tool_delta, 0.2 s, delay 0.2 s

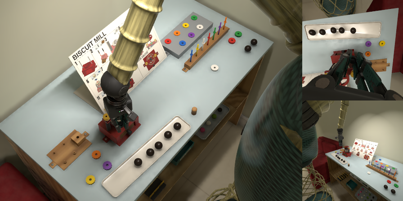R -107 1068 635, -1 100 0, -90 -1 -44, 15. Base. Camera 2062, 0 83 56, 100 0 0

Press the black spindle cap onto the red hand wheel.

R476495490500500534485 B500500500
